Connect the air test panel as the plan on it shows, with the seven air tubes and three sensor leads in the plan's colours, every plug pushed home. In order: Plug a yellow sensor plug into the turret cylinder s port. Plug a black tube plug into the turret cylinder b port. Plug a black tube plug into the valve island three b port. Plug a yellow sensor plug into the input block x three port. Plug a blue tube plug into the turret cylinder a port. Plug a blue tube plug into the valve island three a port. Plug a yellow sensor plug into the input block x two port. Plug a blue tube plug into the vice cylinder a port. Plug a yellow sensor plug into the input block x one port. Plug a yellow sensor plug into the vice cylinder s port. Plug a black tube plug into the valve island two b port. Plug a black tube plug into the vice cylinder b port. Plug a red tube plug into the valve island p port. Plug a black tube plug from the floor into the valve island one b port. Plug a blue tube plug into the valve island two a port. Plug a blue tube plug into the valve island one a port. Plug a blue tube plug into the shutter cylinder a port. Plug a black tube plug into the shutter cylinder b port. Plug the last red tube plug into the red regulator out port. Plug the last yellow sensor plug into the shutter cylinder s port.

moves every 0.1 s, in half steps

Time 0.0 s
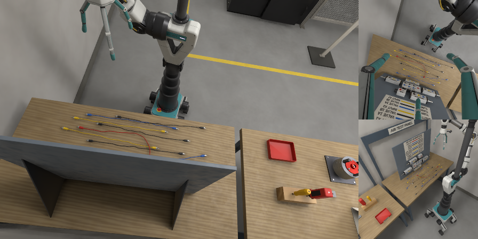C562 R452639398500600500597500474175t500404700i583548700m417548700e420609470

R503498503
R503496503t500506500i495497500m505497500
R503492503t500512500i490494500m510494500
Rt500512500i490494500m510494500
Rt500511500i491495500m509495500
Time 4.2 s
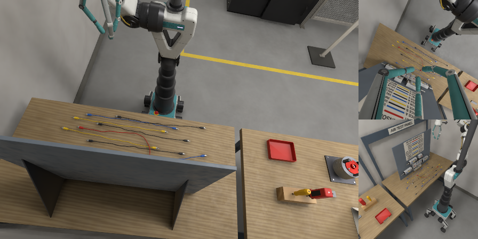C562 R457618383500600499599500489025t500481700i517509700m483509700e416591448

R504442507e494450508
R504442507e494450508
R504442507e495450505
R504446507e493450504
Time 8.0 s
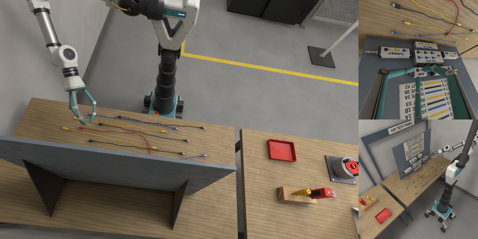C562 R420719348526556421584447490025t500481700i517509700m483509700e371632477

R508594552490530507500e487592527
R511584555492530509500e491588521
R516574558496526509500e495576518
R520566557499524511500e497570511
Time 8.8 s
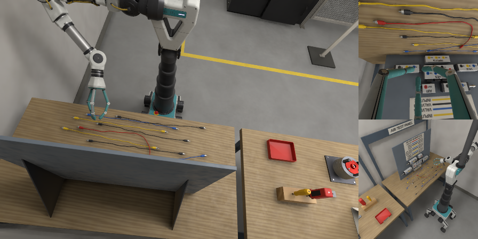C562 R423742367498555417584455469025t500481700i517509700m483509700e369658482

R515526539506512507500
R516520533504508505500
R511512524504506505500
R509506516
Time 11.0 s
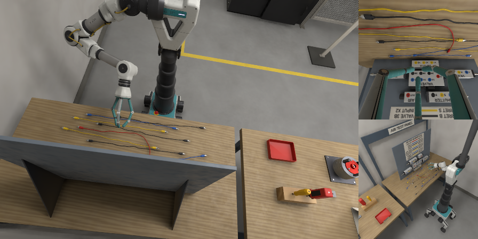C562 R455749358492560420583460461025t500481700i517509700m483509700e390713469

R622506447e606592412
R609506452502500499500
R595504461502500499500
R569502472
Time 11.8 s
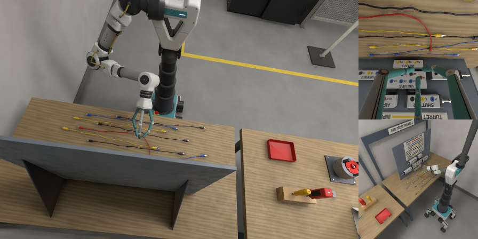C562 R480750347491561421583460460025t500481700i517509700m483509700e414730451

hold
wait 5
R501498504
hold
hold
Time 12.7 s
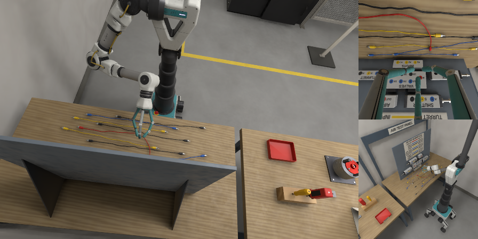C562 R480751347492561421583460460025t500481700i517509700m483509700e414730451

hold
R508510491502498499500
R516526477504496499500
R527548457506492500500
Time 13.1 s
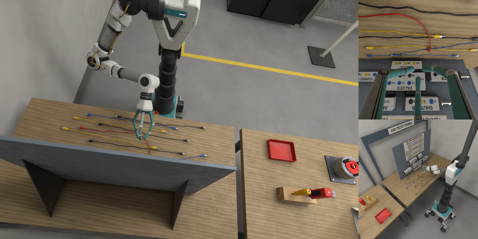C562 R482753345493562422583460461025t500481700i517509700m483509700e414730450

R535566440506488500500
R540578430508486500500
R542582428508486500500e525500457
R537574433508488500500
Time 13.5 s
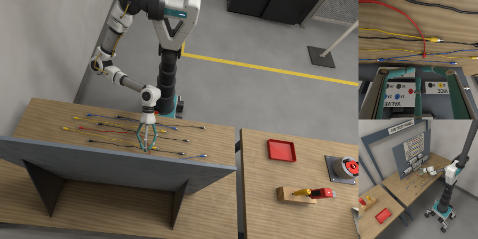C562 R488765334498565424586462465025t500481700i517509700m483509700e419731444

R532562443506490500500
R524544460504492499500
R518530476502494499500
R509516487502496499500
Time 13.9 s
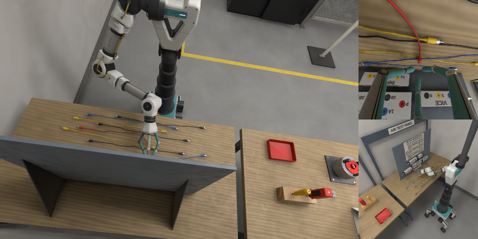C562 R493775326502568426587463468025t500481700i517509700m483509700e424732439

hold
hold
hold
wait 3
R505510496
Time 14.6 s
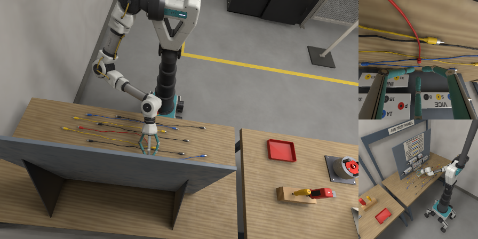C562 R493776325502568427588463469025t500481700i517509700m483509700e424731438

R507522490500502500500
R509538487
R507544488
R504538493
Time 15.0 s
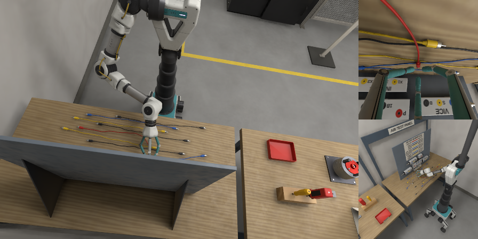C562 R494782323502568427587463468025t500481700i517509700m483509700e427733438

R503528497
hold
R502506501
R501502502
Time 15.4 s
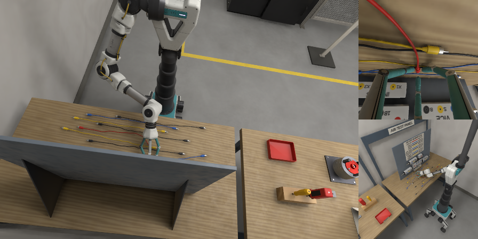C562 R494785323502568427587463468024t500481700i515510699m483509700e428733438

Ri502500500
Ri503500500
hold
Ri504499501
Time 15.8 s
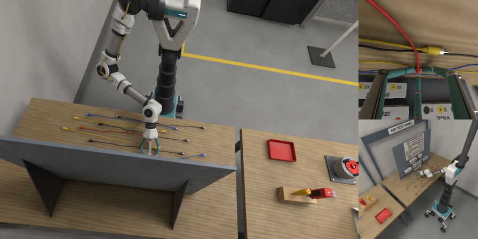C562 R494785323502568427587463468024t500481700i514510699m483509700e428733439

hold
Ri504499501
Ri505499501
Ri505498501
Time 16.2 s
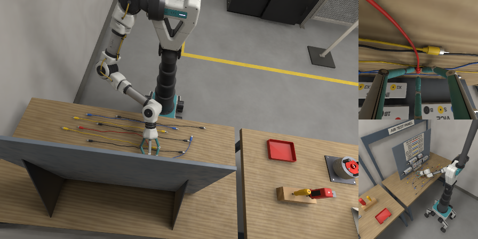C562 R494785323502568427587463468024t500481700i515510699m483509700e428733439

hold
hold
Ri506498502
hold
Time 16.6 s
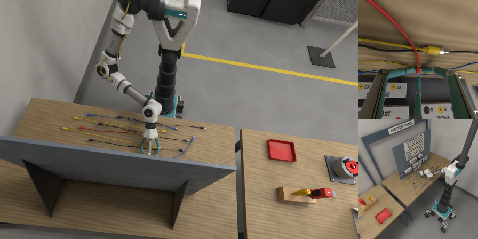C562 R494785323502568427587463468024t500481700i515510699m483509700e428733439

hold
R502500501i507498501
hold
hold
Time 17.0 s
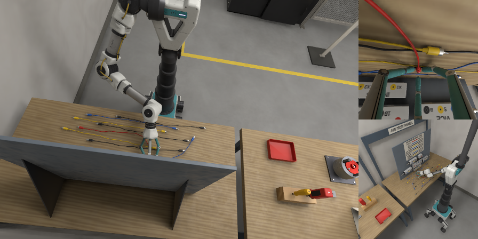C562 R494785322502568427587463468024t500481700i515510700m483509700e428733439

Ri507498501
hold
Ri508498501
Rt500512499i490494500m503499500
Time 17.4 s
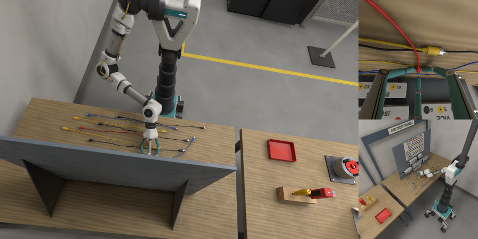C562 R494785322502568427587463468024t500481700i515510699m483509700e428733439

Rt500515498i483490494
Rt500515497i483490493
Rt500518494i484488493
Rt500518493i487483492
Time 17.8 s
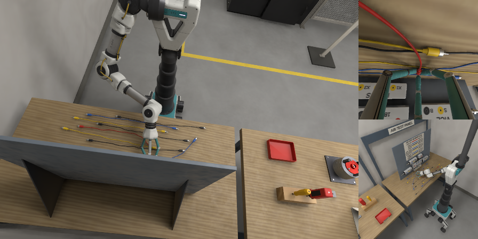C562 R494786323502568427587463468012t500491700i505511698m486508700e428734439

Ri490478492
Rt500515494i492477492
Rm501499499
Rt500516494
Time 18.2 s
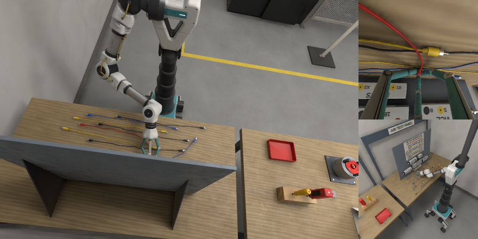C562 R494786323502568427587463468011t500491699i504510697m486508700e428734439

hold
hold
hold
hold
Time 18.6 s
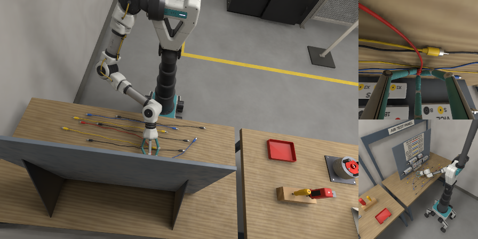C562 R494786323502568427587463468011t500491699i504510697m487507699e428734439

hold
hold
hold
hold
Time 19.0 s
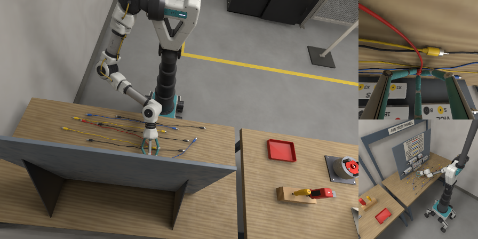C562 R494786322502568427587463468011t500491699i504510697m487507699e428734439

hold
hold
hold
hold
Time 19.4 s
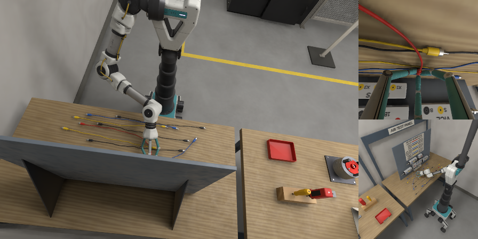C562 R494786322502568427587463468011t500491699i504510697m487507699e428734439

hold
hold
hold
hold
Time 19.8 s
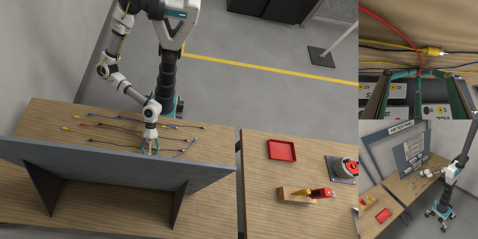C562 R494786323502568427587463468011t500491699i504510697m487507699e428734439

hold
hold
hold
hold
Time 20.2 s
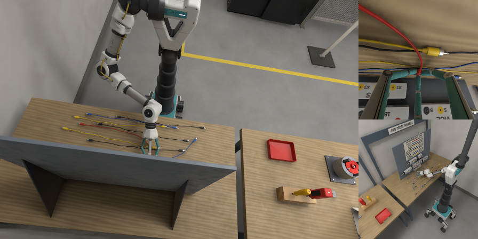C562 R494786323502568427587463468011t500491699i504510697m487507699e428734439

hold
hold
hold
hold
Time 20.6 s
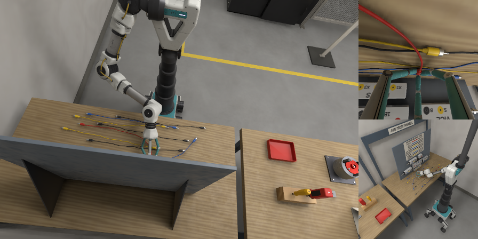C562 R494786323502568427587463468011t500491699i504510697m487507699e428734439

hold
hold
hold
hold
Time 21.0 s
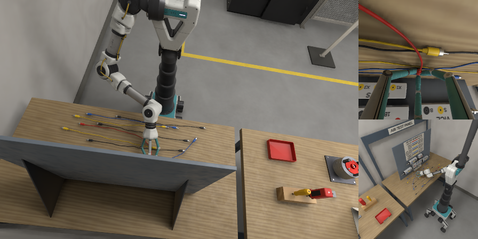C562 R494786323502568427587463468011t500491699i504510697m487507699e428734439

hold
R502494501
R502490501
R503480503500498500500
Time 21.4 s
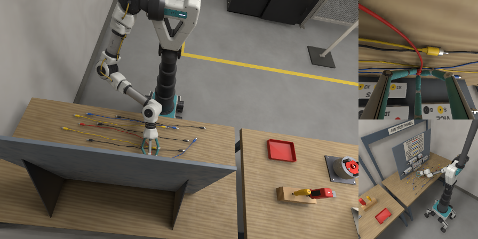C562 R494785323502568427587463468011t500491699i504510697m487507699e428733438

R504470507500492500500
R508472512500480500500
R513480517500468500500e444468499
R514488519498458501500
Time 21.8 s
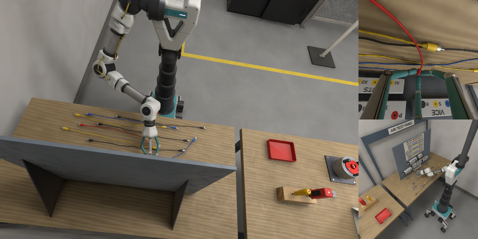C562 R495781324509568427590463476011t500491699i504510697m487507699e423731438

R516490520500454500500
R519490522500454500500
R518488520500454500500
R521490521500452500500
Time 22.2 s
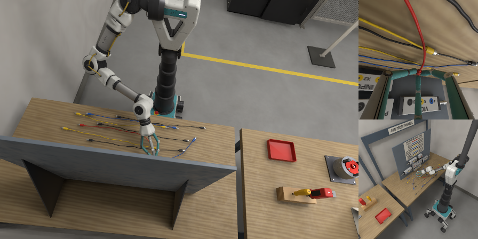C562 R499780328528568432593463501011t500491699i504510697m487507699e412724437

R519492522500452500500
R519492524500454500500
R522494525500454500500
R525496528502454499500
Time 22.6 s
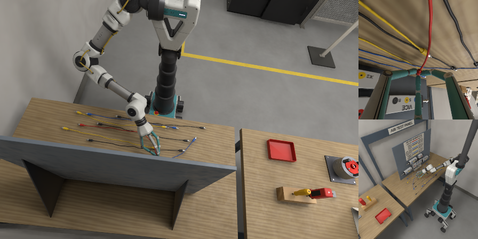C562 R503779331543568441590464524011t500491699i504510697m487507699e404714434

R528498532502452499500
R531502535502454499500
R534504540500454500500
R535506542500454500500
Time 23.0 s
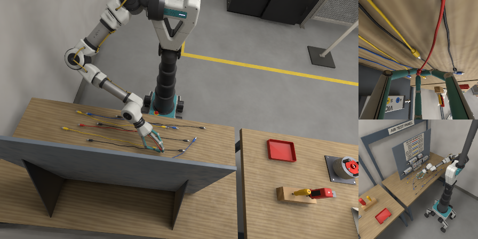C562 R510780339559568457578463550011t500491699i504510697m487507699e400704427

R535506542500452500500
R537506542500452500500
R537508542501454502500
R534512538502460501500
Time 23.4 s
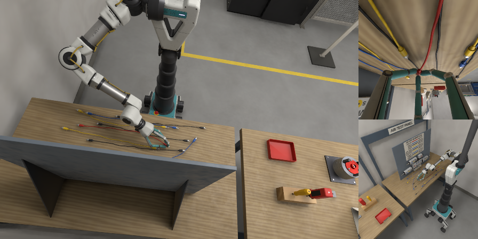C562 R517781347569567475561464570011t500491699i504510697m487507699e401690414

R528518532501468502500e558394403
R516524518501478502500e549430432
R508526512
R505516509
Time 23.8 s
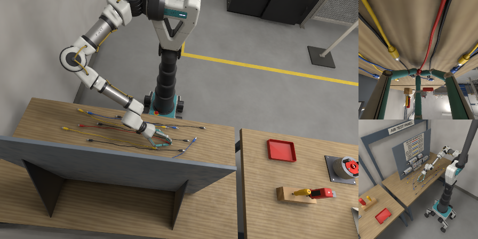C562 R520785351572568485550464579011t500491699i504510697m487507699e409677402

R507508509
hold
hold
R504498505
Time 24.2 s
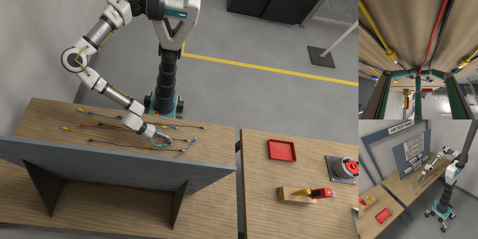C562 R520787351572568486549463579011t500491699i504510697m487507699e410677401

hold
hold
hold
R504498507
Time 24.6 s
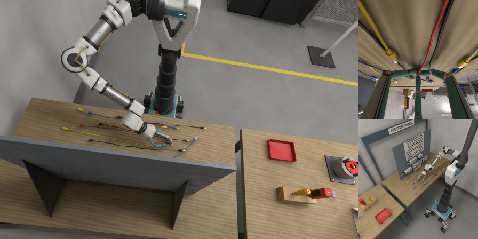C562 R520787351572568486549463579011t500491699i504510697m487507699e410677401

hold
hold
hold
hold
